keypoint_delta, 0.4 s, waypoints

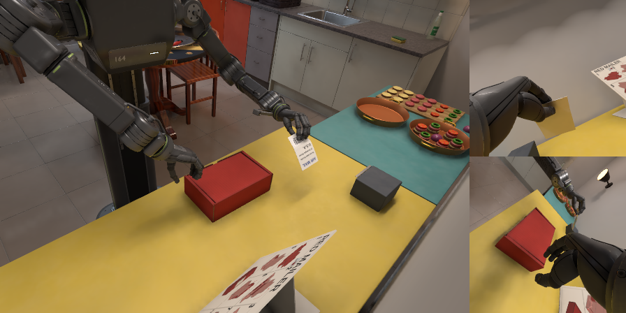R -90 551 618, 11 99 -7, 82 -5 57, 33, tips 13 16 105, 17 62 105, 3 62 105, -10 63 102, -23 65 92. L 239 512 785, 23 54 -81, -44 80 42, 0, tips 13 -36 104, 17 -44 105, 4 -47 104, -10 -49 101, -23 -45 91. Base. Camera 718, 5 61 79, 100 -8 0

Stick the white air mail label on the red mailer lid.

R500500500497501497504500502t500500500i500500500m500501500r500500500l500500500 L375511484500489491502489494t503489496i499511495m500504498r500500500l500500500 B500500500
